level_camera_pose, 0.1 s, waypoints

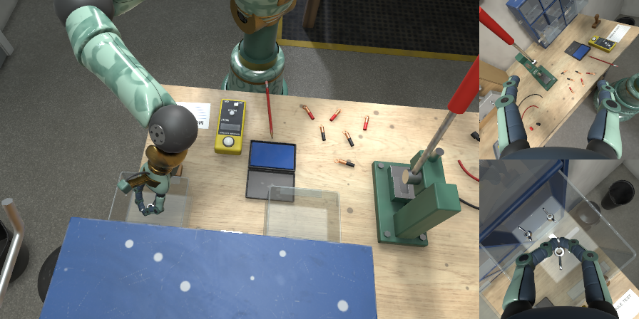R -143 585 204, -37 85 -38, -72 0 70, 0, tips 0 -5 96, 0 3 96. L 365 401 595, -49 56 -67, -57 38 73, 83, tips 0 50 96, 0 -49 97. Camera 775, 2 89 45, 100 -3 0
R464646301463585462428500570000t500500500i500500500 L591600399451556433443538573083t500500500i500500500

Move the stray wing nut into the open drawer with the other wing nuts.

R463651300463584460427500569000t500514492i500480487
